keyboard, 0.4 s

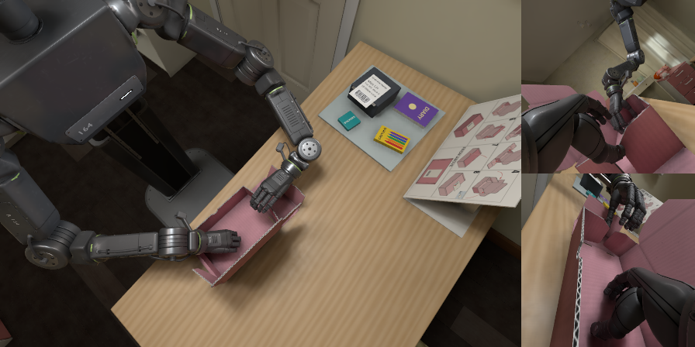R -179 874 119, 1 100 0, 99 -1 15, 45, tips 12 8 104, 18 65 105, 4 65 105, -10 64 102, -23 66 92. L -68 806 220, -47 75 -48, 53 67 53, 45, tips 14 -12 104, 18 -69 105, 3 -69 105, -11 -69 102, -23 -70 92. Base. Camera 1669, -8 93 35, 100 8 0

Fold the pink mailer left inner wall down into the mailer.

R> x18 thumb 0 6 -1 index 0 -1 -1 middle 0 -1 0 L> f1 s1 z2 thumb 0 1 0
